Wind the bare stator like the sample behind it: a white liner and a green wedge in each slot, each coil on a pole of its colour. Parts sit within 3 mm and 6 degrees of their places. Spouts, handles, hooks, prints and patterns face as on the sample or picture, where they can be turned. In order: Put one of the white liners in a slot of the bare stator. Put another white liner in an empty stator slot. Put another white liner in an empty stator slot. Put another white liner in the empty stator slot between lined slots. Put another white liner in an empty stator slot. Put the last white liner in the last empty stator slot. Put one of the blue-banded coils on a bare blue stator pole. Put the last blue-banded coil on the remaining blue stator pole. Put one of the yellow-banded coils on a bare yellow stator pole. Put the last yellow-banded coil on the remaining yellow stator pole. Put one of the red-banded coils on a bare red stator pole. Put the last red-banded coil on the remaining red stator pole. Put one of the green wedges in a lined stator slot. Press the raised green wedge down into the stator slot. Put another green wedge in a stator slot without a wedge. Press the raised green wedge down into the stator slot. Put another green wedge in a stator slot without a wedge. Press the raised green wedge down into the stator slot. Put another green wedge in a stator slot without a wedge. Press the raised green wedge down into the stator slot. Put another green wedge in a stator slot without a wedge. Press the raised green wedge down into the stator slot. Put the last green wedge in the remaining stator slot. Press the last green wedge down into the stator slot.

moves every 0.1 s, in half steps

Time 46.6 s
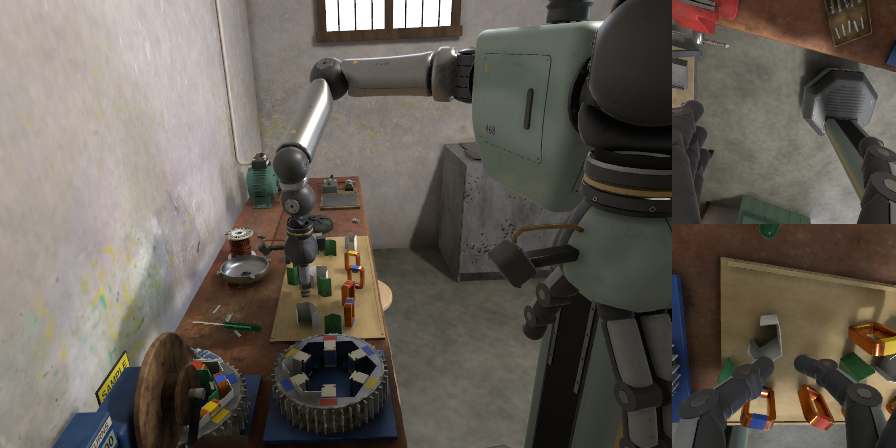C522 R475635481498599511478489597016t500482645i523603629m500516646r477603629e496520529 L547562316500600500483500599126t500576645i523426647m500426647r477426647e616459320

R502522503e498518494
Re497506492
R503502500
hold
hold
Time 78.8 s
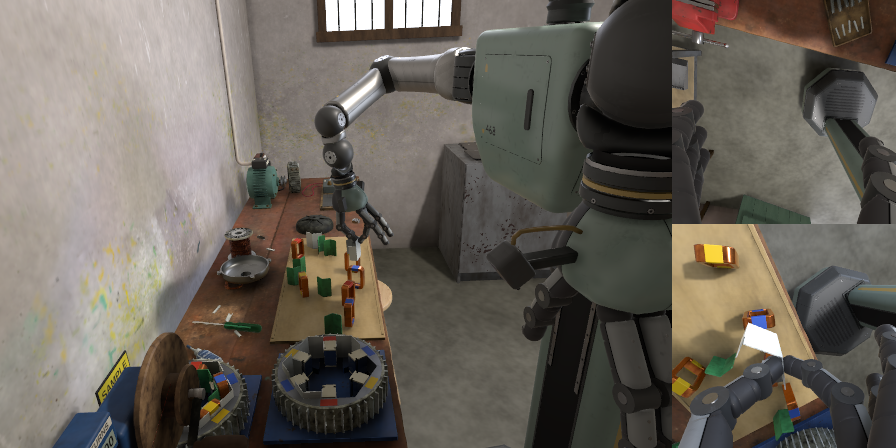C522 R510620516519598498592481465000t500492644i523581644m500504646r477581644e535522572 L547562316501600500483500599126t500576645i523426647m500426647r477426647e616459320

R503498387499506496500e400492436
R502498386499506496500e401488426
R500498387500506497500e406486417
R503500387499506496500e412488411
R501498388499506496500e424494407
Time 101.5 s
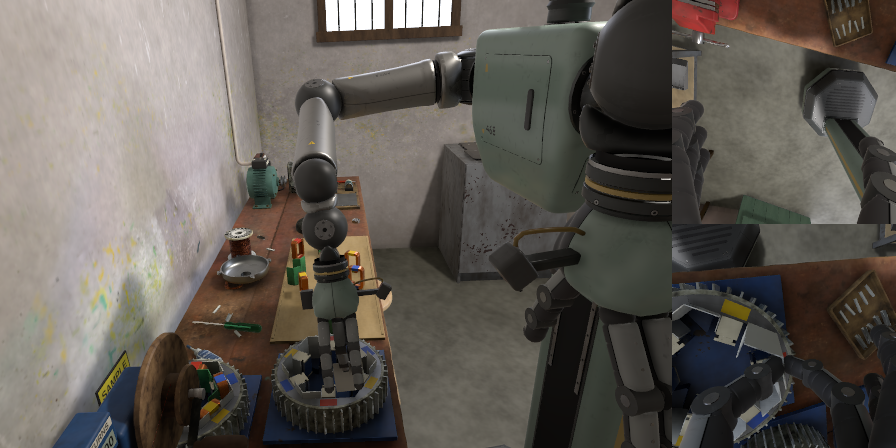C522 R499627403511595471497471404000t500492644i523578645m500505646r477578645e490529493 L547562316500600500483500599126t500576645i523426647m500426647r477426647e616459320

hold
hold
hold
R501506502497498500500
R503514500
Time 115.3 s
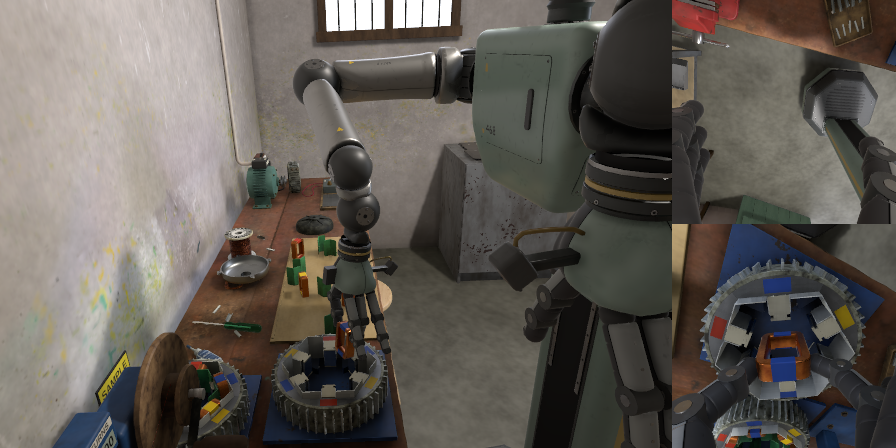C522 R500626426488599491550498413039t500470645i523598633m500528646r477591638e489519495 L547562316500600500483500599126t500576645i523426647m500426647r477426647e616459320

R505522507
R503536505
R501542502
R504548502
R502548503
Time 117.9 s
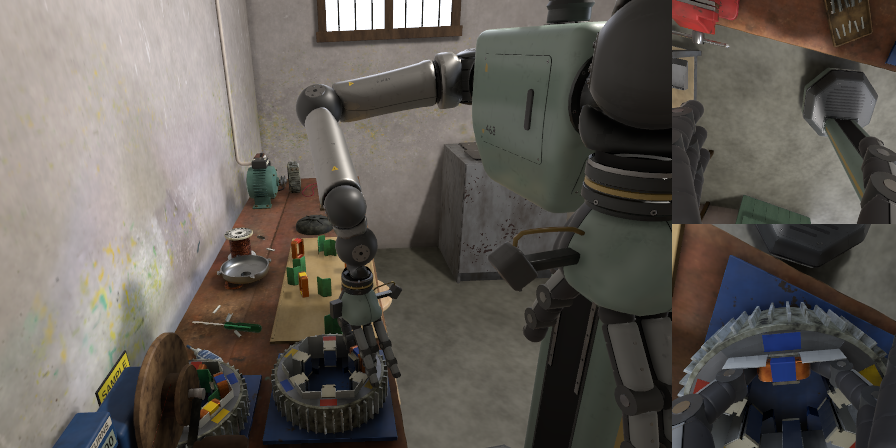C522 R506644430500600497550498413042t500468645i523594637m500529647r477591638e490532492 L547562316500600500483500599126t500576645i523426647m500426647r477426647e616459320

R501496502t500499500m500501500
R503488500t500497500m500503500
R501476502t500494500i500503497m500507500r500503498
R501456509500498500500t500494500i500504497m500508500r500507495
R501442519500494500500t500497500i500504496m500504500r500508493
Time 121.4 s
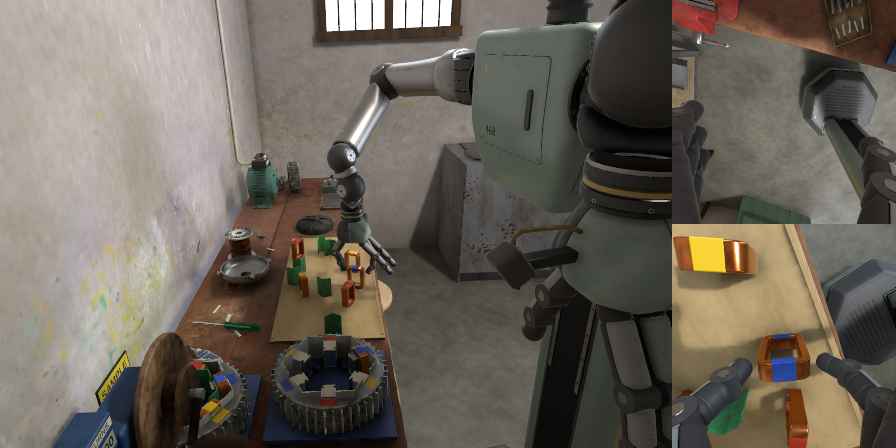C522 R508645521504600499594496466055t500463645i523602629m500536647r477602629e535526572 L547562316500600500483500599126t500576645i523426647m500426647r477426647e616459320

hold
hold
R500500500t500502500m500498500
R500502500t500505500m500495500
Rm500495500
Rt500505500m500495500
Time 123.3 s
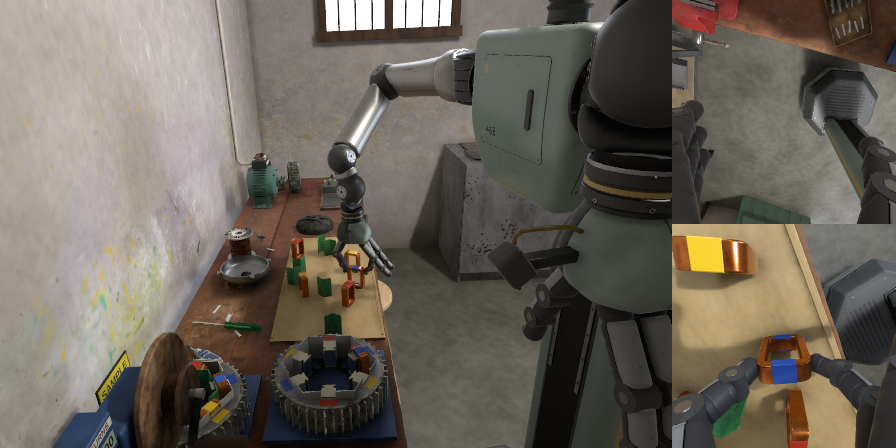C522 R508646522503600499594497466039t500471645i523594636m500528646r477598633e535527572 L547562316500600500483500599126t500576645i523426647m500426647r477426647e616459320

Ri500504497r500503497
hold
hold
hold
hold
R503490500
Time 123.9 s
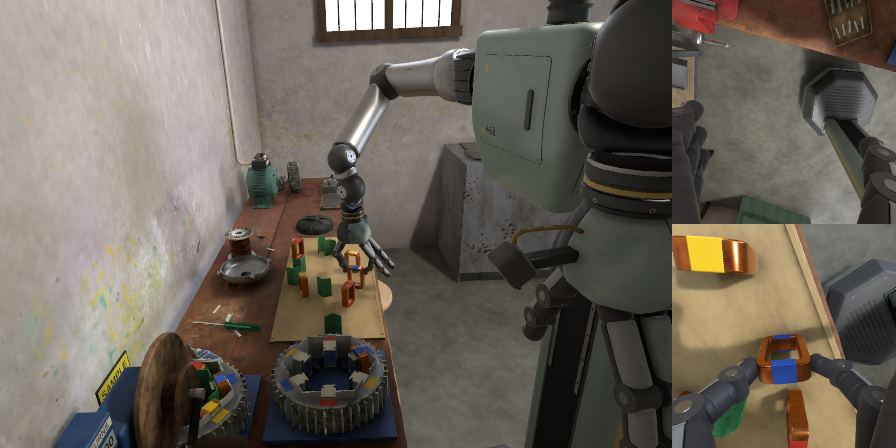C522 R508645522503600499594497466039t500471645i523598633m500528646r477596635e535527572 L547562316500600500483500599126t500576645i523426647m500426647r477426647e616459320

R503480500
R502464499
R500448497
R502434499
R500422493500502500500
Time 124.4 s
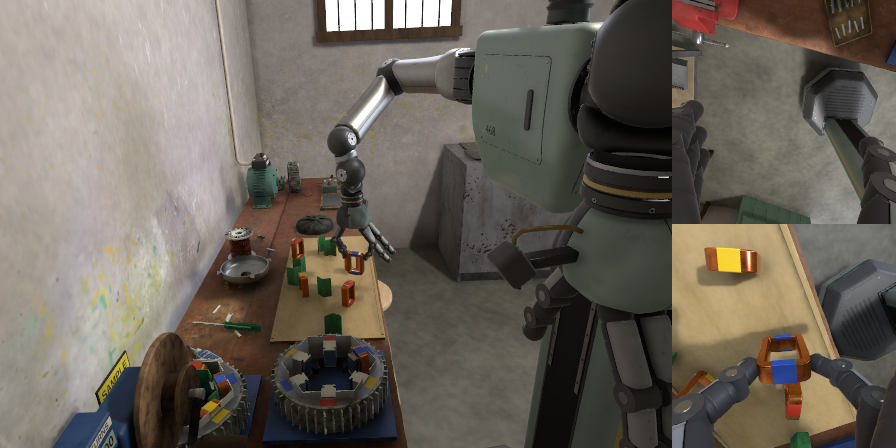C522 R508632521503600499594497466039t500471645i523598633m500528646r477596635e540524575 L547562316500600500483500599126t500576645i523426647m500426647r477426647e616459320

R493422466502508499500
R484430436504516499500
R477452409504520499500
R474476395503520498500
R473492389503520498500
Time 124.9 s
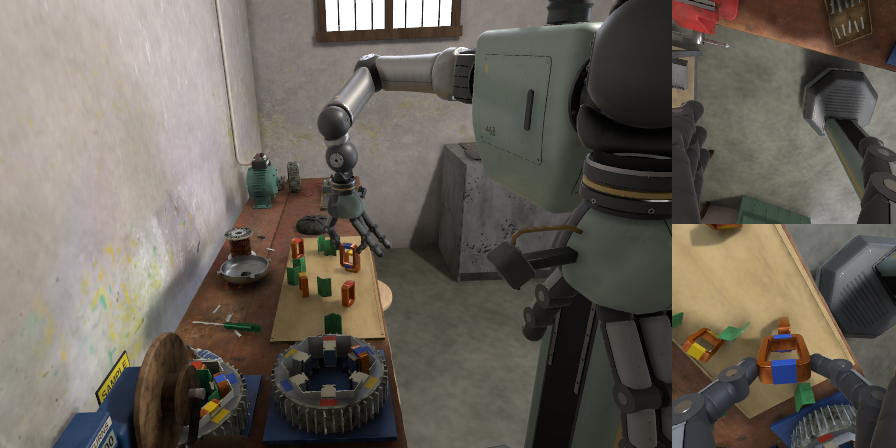C522 R502619500504600502588497452039t500471645i523598633m500528646r477596635e524520565 L547562316500600500483500599126t500576645i523426647m500426647r477426647e616459320

R474498388503522498500e391486399 Le499500498
R477498391503522498500e403476392
R474496391503520498500e417484390
R475498393503520498500e432496391
R477498391502520499500e443484386
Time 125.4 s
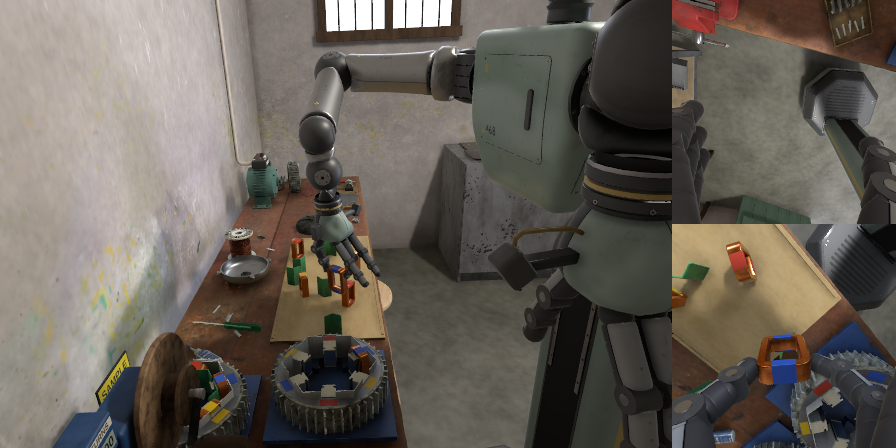C522 R496620473507600504578497437039t500471645i523598633m500528646r477596635e499517535 L547562316500600500483500599126t500576645i523426647m500426647r477426647e616459320

R475496393502520499500e454486388
R473498394500520497500e467502391
R476500394502520496500e472496392
R474496395502520496500e482488385
R473496394502520499500e490498387
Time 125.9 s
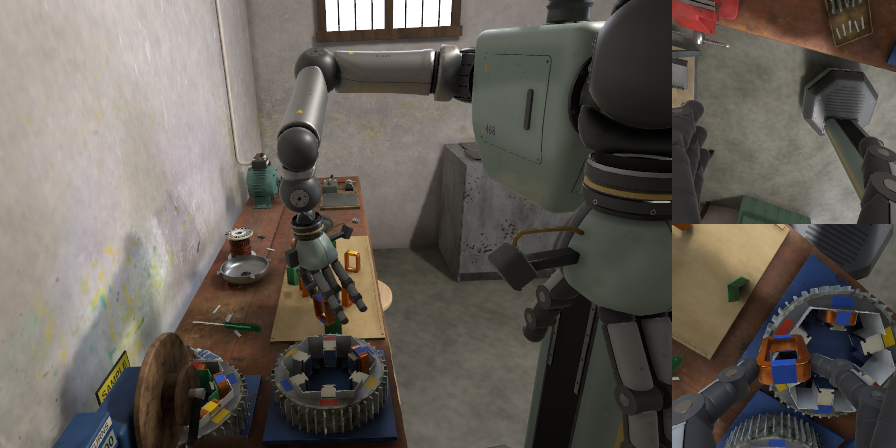C522 R488620440512599506562497422039t500471645i523598633m500528646r477596635e490514504 L547562316500600500483500599126t500576645i523426647m500426647r477426647e616459320

R476500397502520499500e496510397
R478504407500518497500e501514406
R481510422500516497500
R485516442500512500500
R491522460500508500500
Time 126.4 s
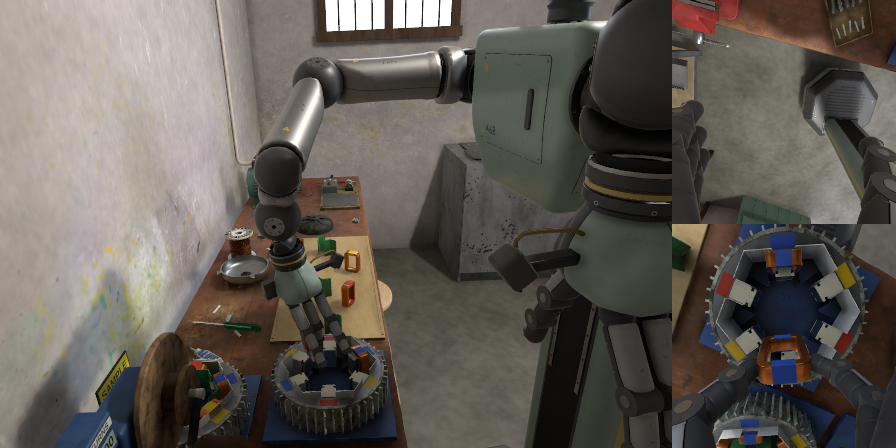C522 R482623418515599505550497414039t500471645i523598633m500528646r477596635e491518480 L547562316500600500483500599126t500576645i523426647m500426647r477426647e616459320

R496522481
R499518496
R500510503
hold
hold
hold
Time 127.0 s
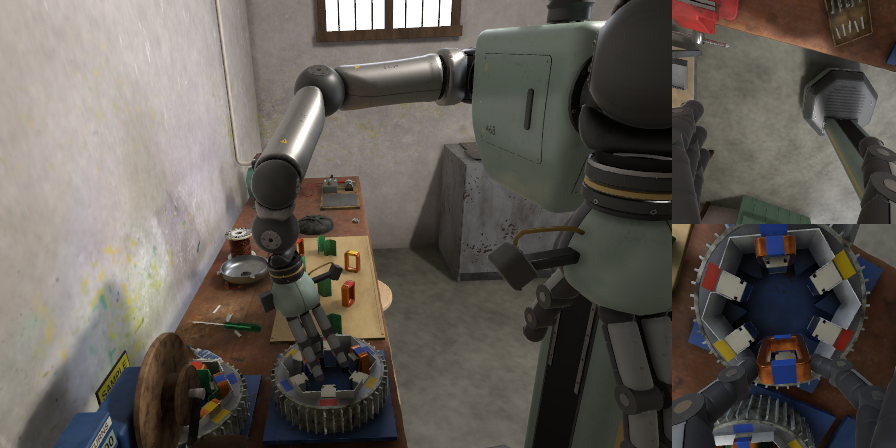C522 R482627416515599505550497413039t500471645i523598633m500528646r477596635e492522476 L547562316500600500483500599126t500576645i523426647m500426647r477426647e616459320

hold
hold
R502496503
hold
hold
R502498503
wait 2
R503510500
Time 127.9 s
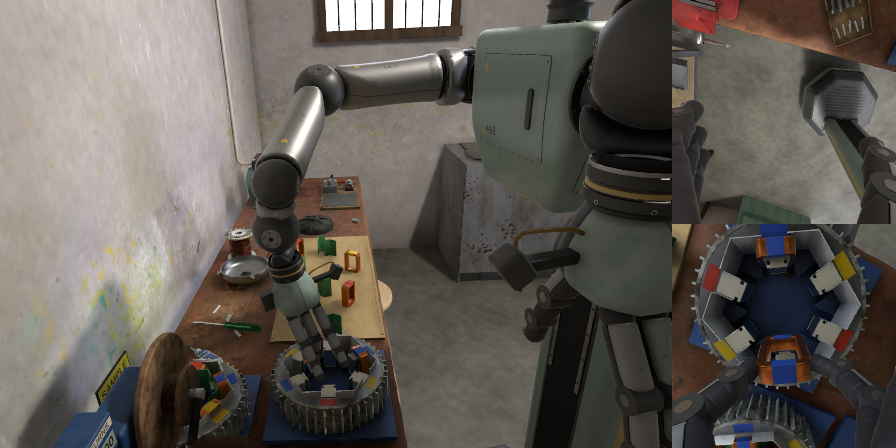C522 R482626416515599505550497413039t500471645i523598633m500528646r477596635e492521476 L547562316500600500483500599126t500576645i523426647m500426647r477426647e616459320

R503522500
R501536502
R500542503
R501548502500500500500
R500548500
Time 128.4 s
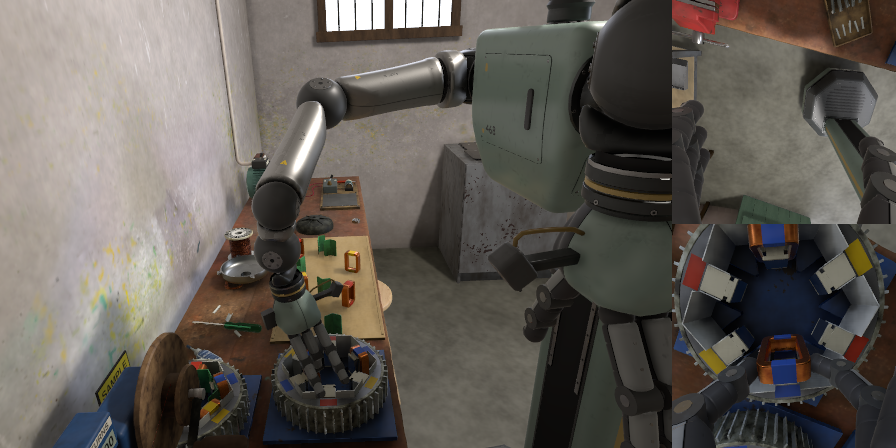C522 R482637416515599505550497413039t500471645i523598633m500528646r477596635e493528473 L547562316500600500483500599126t500576645i523426647m500426647r477426647e616459320

R501540502
R501528502
R501516502
R501506502
R498500501498500504500
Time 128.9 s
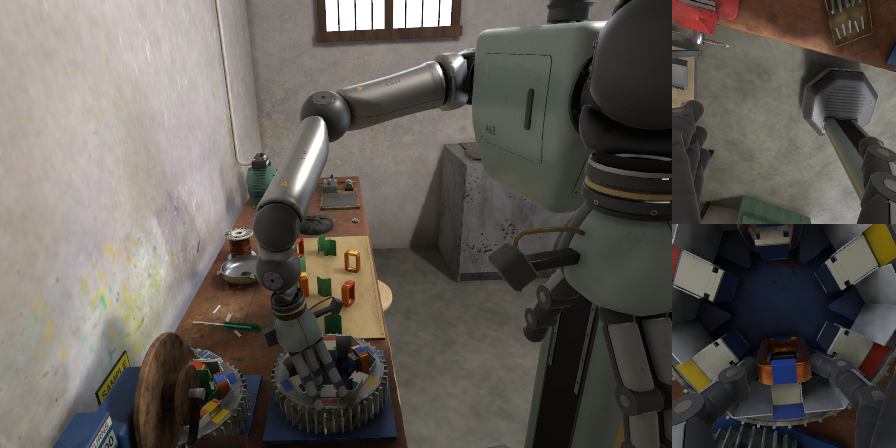C522 R482644416515599505549497413039t500471645i523598633m500528646r477596635e494533471 L547562316500600500483500599126t500576645i523426647m500426647r477426647e616459320

R494500499494500509500
R493500497494500512500
R492498496492500513500
R489498495494500512500
R489500495494500509500
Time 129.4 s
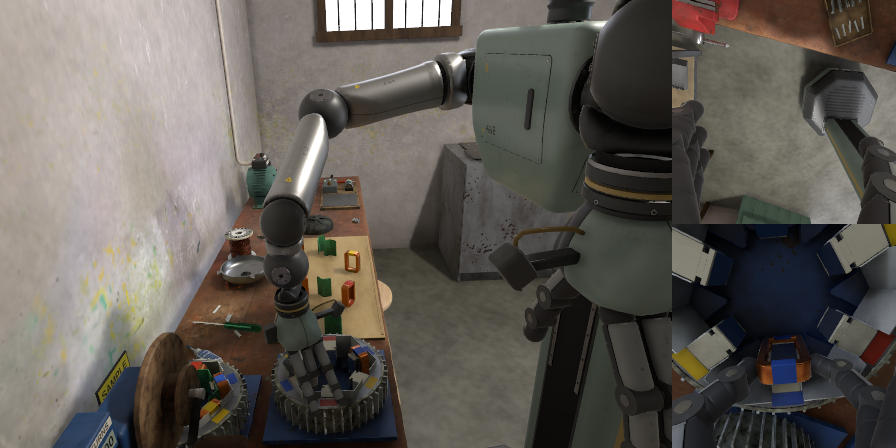C522 R479644415506600500550497413039t500471645i523598633m500528646r477596635e493533475 L547562316500600500483500599126t500576645i523426647m500426647r477426647e616459320

R488498494496500505500
R489498495
hold
R500500500
hold
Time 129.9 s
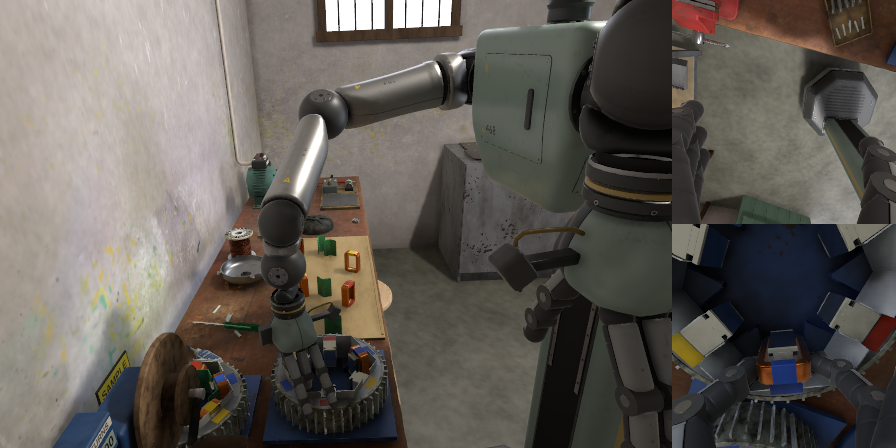C522 R476644413503600498550497413039t500471645i523598633m500528646r477596635e493533475 L547562316500600500483500599126t500576645i523426647m500426647r477426647e616459320

hold
Rt500513497i500502498m500481495r500503498
R502498503t500504499i500501499m500493499r500501499
Rt500499500i500499500m500501500r500501500
Rr500499501
Rt500499500i500502499
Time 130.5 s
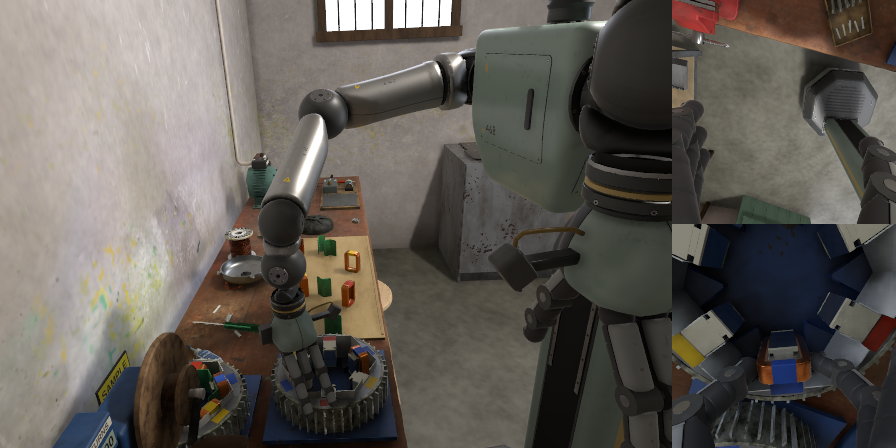C522 R477644413503600498550497413042t500469645i523596635m500529647r477598634e493533475 L547562316500600500483500599126t500576645i523426647m500426647r477426647e616459320

R501496502t500499500m500501500
R501486502t500497500m500503500
R502474503t500494500i500503497m500506500r500502498
R503458508498502501500t500494500i500504497r500504497e492470513
R500444517t500497500i500504497m500503500r500505496e490458524
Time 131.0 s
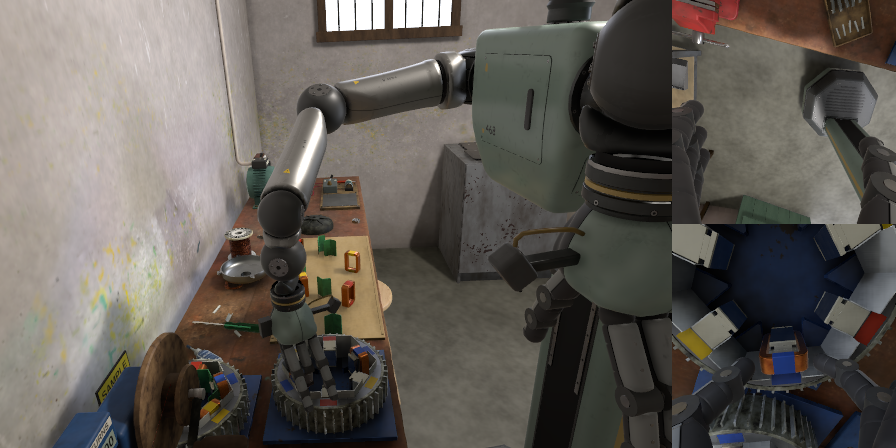C522 R477641413503600498550497413050t500466645i523598633m500533647r477596635e492529477 L547562316500600500483500599126t500576645i523426647m500426647r477426647e616459320

R498438546500504500500i500503497r500504497
R499446574500506500500i500502498r500504496
R499466594500506500500r500503497
R497482606500506500500
R498494607500506500500e503486594
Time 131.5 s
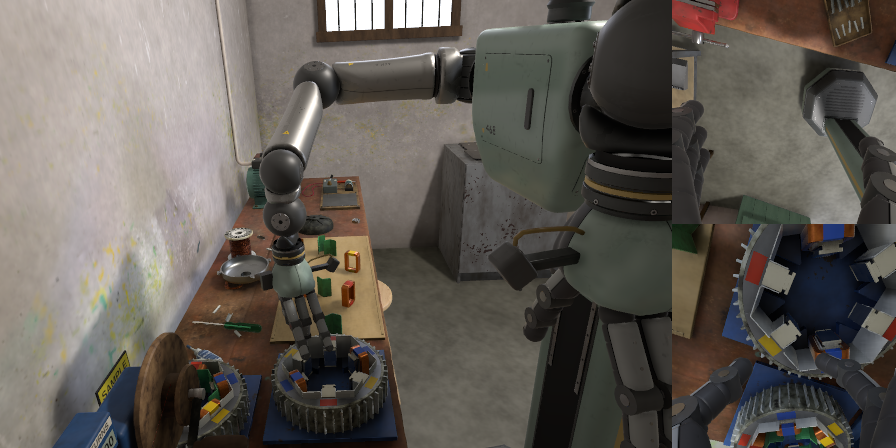C522 R476628430502600497546497411053t500464645i523600632m500535647r477599632e489520499 L547562316500600500483500599126t500576645i523426647m500426647r477426647e616459320

R497498610500506500500i500504496e510486593
R498500607500506500500e515488590
R497498606500508500500i500503497r500504496
R496500608502508499500
R497500610500506500500
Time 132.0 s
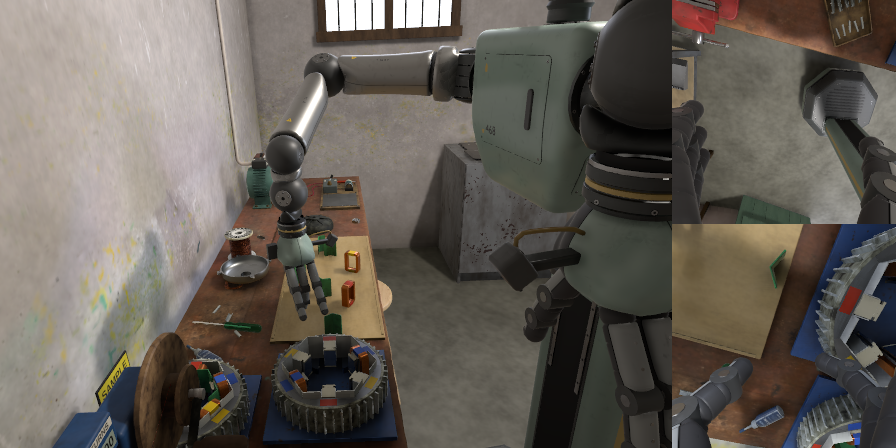C522 R474628462502600497539497408053t500464645i523600632m500535647r477599632e494517524 L547562316500600500483500599126t500576645i523426647m500426647r477426647e616459320

R497500610500506500500i500503498
R497498610500506500500e539490575
R496498608500506500500i500503497
R498500607500506500500
R498504604500506500500e549516566
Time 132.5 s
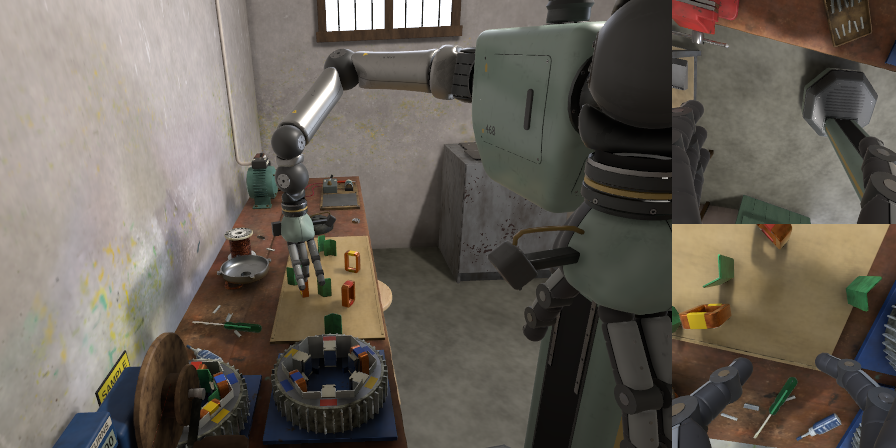C522 R473628492501600496534496406053t500464645i523602630m500535647r477599632e506516547 L547562316500600500483500599126t500576645i523426647m500426647r477426647e616459320

R499508602501506502500e550518560
R498516587501506502500
R498526570500506500500
R500534544
R502538523
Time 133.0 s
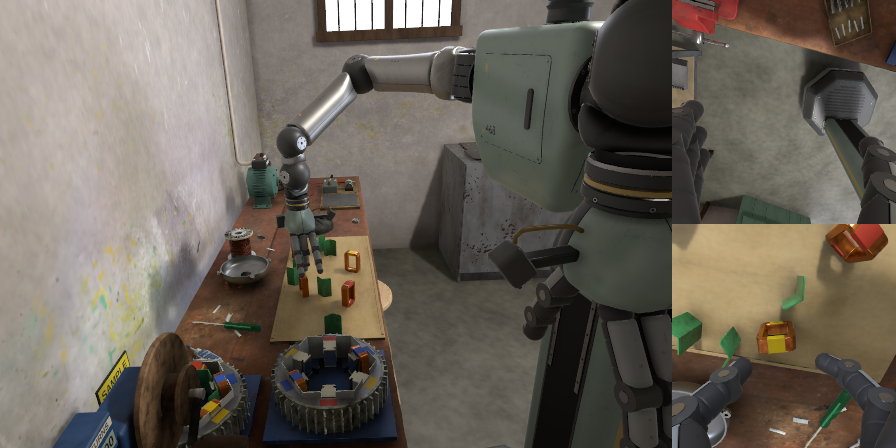C522 R472634513501600496529496404053t500464645i523603629m500535647r477599632e516520558 L547562316500600500483500599126t500576645i523426647m500426647r477426647e616459320

R501530509
R501520502
R502508499
hold
hold
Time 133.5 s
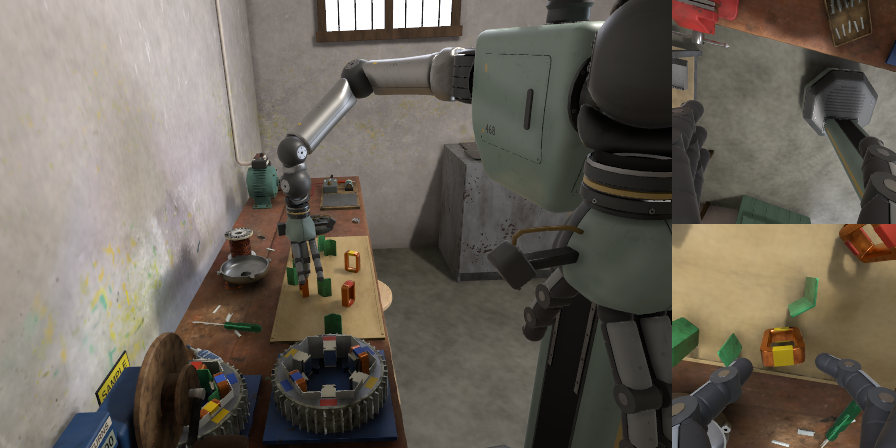C522 R472639514501600496529496405053t500464645i523603629m500535647r477599632e515522558 L547562316500600500483500599126t500576645i523426647m500426647r477426647e616459320

hold
hold
R500498497
hold
hold
hold
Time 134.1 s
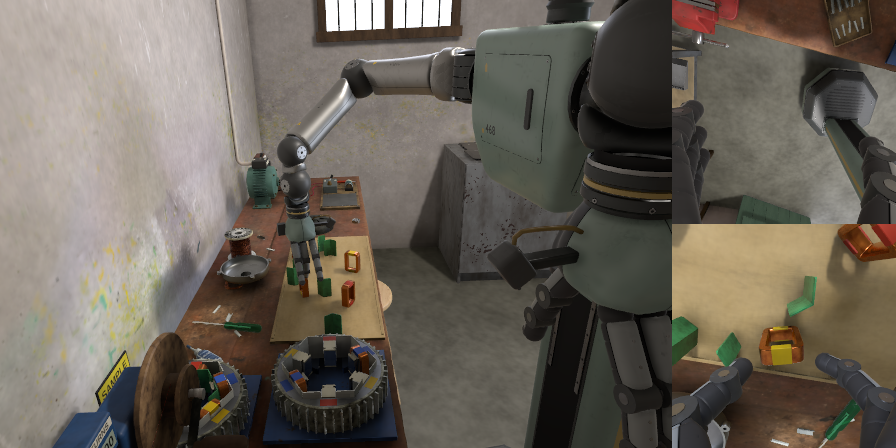C522 R472639513501600496529496404053t500464645i523603629m500535647r477599632e515522557 L547562316500600500483500599126t500576645i523426647m500426647r477426647e616459320

R500514503503502500500
R498528504
R498528501
R500520500
R503510500
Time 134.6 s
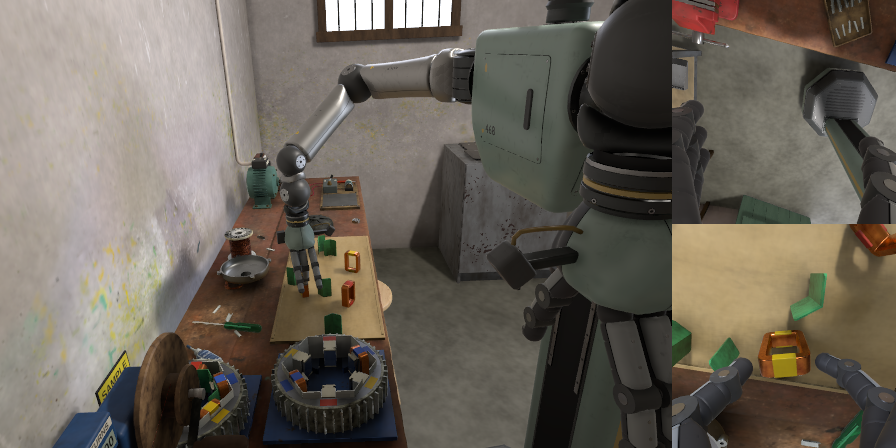C522 R471645514501600498529497404053t500464645i523603629m500535647r477599632e513525555 L547562316500600500483500599126t500576645i523426647m500426647r477426647e616459320

hold
hold
hold
R500500500t500501500m500498500r500503497
R500502500t500505500m500495500
hold
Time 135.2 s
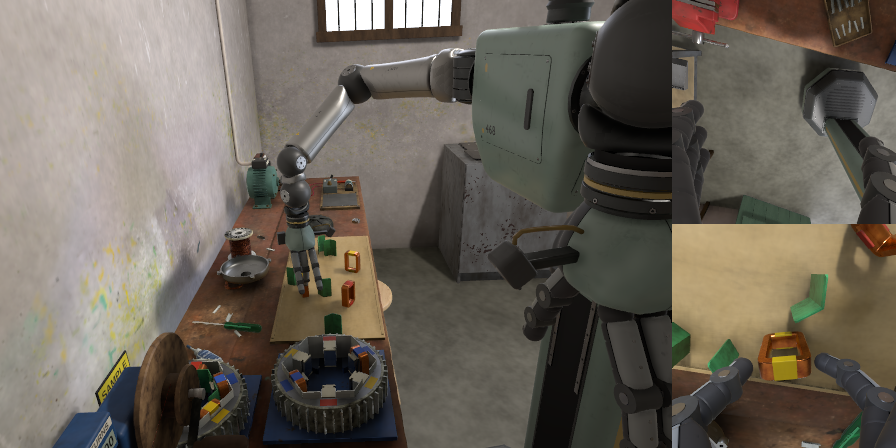C522 R471645514501600498529497404052t500464645i523603629m500534647r477599632e513526555 L547562316500600500483500599126t500576645i523426647m500426647r477426647e616459320

R503500500t500505500m500495500
Rt500505500m500495500
Rt500505500m500495500
Rt500501500m500498500
Rt500506498i500497502m500489497r500502498
Rt500512497i500494505m500480494r500499500
Rt500516495i500494505m500475491r500496503
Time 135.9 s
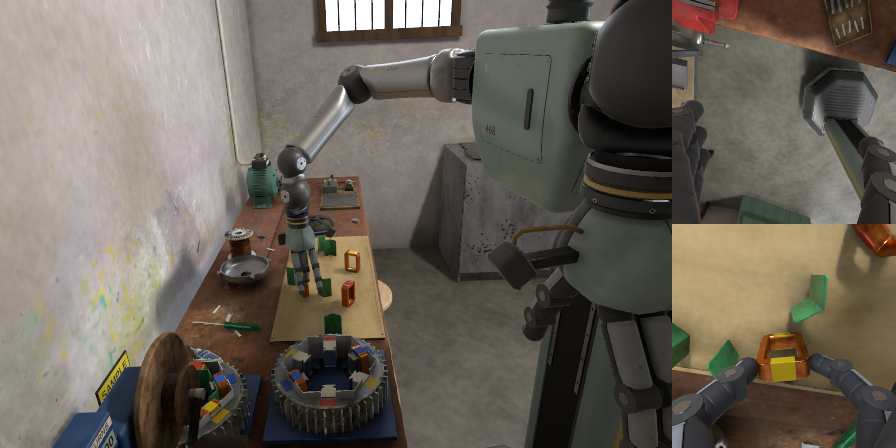C522 R472645514501600498529497404041t500469645i523600631m500528646r477597634e513526555 L547562316500600500483500599126t500576645i523426647m500426647r477426647e616459320

Ri500494505m500476492r500495504
Rt500517496i500494505m500476492r500496503
Ri500506495r500504497
Rr500503497
Ri500507494r500503497
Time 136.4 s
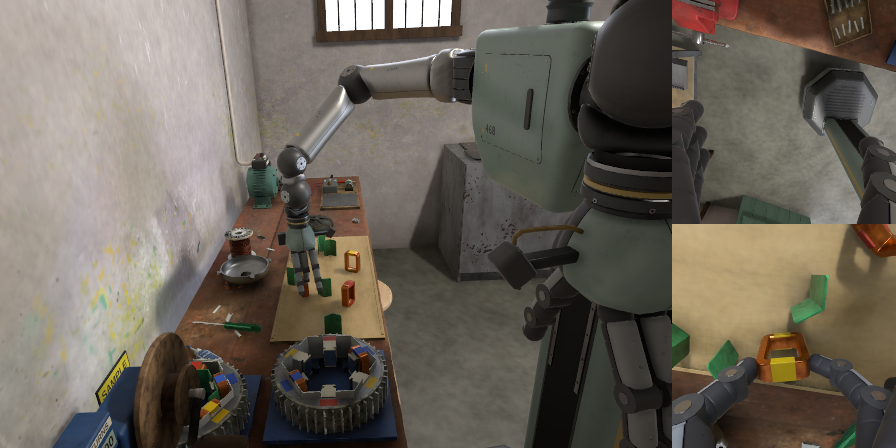C522 R472645514501600498529497404039t500470645i523597634m500527646r477593637e513526555 L547562316500600500483500599126t500576645i523426647m500426647r477426647e616459320

Ri500505496r500503497
Rr500508494
Rr500508493
Rr500507494
hold
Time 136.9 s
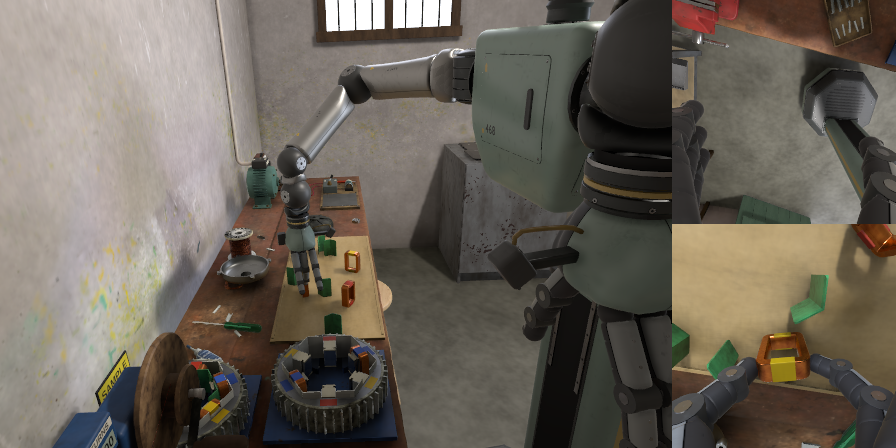C522 R471645514501600498529497404039t500470645i523604628m500527646r477600631e513526555 L547562316500600500483500599126t500576645i523426647m500426647r477426647e616459320

hold
hold
R503492500
R503482500
R500466500
R502452499
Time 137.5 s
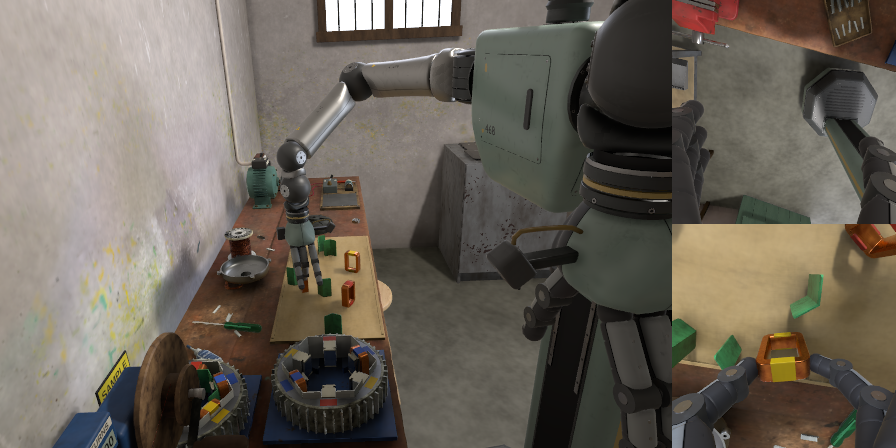C522 R471640514501600498528497404039t500470645i523604628m500527646r477600631e514524556 L547562316500600500483500599126t500576645i523426647m500426647r477426647e616459320

R502436499
R505426497500502500500
R510422473500510500500
R517426448500518503500
R523448422501522504500
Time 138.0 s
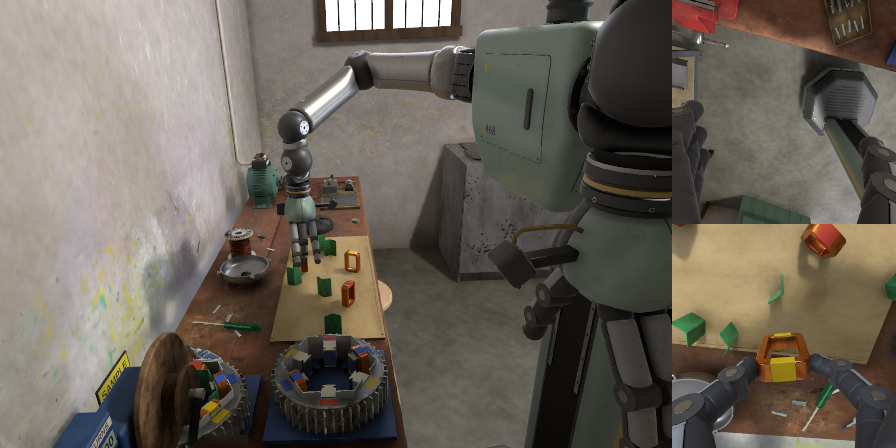C522 R473623508499600497522497402039t500470645i523604628m500527646r477600631e517517559 L547562317500600500483500599126t500576645i523426647m500426647r477426647e616459320

R529472406500524503500e464492464
R532488396500524503500e454494452
R532494396501524504500e449500443
R533498395501524504500e447506432
R533498395498524504500e446506418
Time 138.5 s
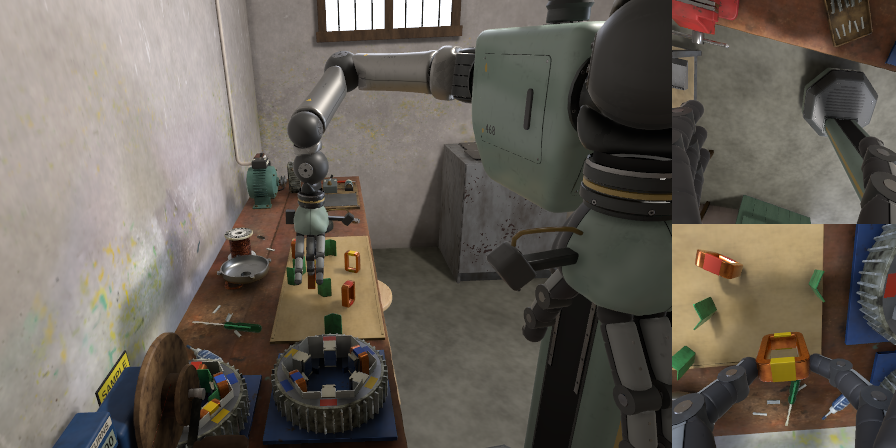C522 R482619478495600499497498400039t500470645i523604628m500527646r477600631e505517545 L547562316501600500483500599126t500576645i523426647m500426647r477426647e616459320

R533498398500524503500
R533498398500524503500
R533498395499524506500e455496392
R533498398501524504500e461484383
R533498398501526504500e469488374
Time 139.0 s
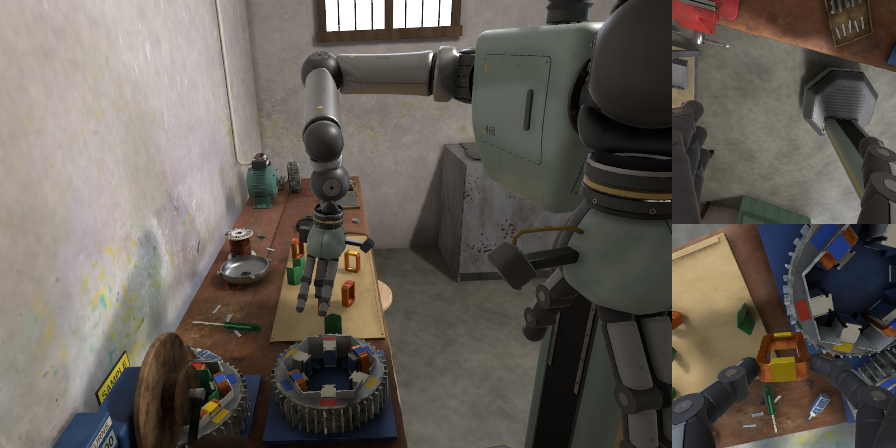C522 R490619452491600501477499403039t500470645i523604628m500527646r477600631e492516517 L547562316500600500483500599126t500576645i523426647m500426647r477426647e616459320

R533498398501526504500e480482372
R531498399500524503500e491488371
R530500405500522503500e502490378
R530504415500520503500e508490391
R524506427501518504500e513500402
